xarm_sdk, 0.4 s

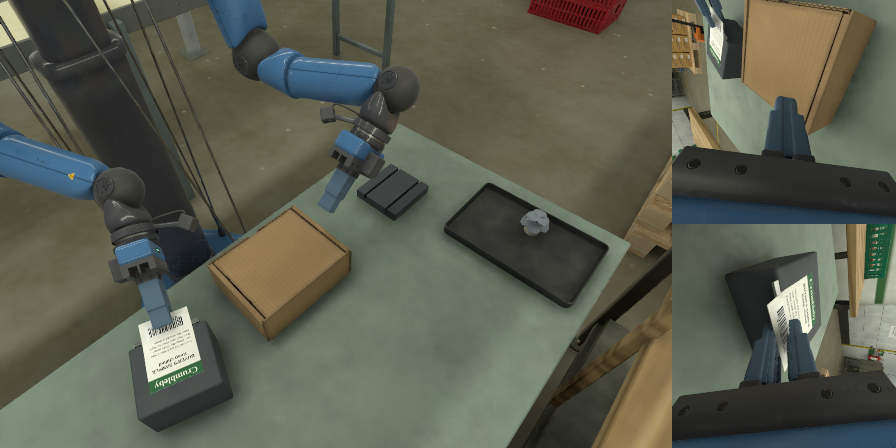R 443 -202 904, 80 -32 -50, 47 -18 87, 13. L 502 115 963, -1 -74 -67, 1 67 -74, 0. Base. Camera 845 -214 1476, -45 45 -77, 73 69 -2
right.set_servo_cartesian([442.9, -202.3, 903.7, 120.0, 0.1, 68.3])
right.set_gripper_position(121)
left.set_servo_cartesian([502.3, 114.9, 962.6, -131.9, 0.1, 178.9])
left.set_gripper_position(0)
base.move(0.0, 0.0, 0.0)

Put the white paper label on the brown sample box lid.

right.set_servo_cartesian([443.0, -202.2, 903.9, 120.0, 0.1, 68.4])
right.set_gripper_position(52)
left.set_servo_cartesian([502.2, 115.0, 962.7, -131.9, 0.1, 178.9])
left.set_gripper_position(1)
base.move(0.1, 0.0, 0.0)
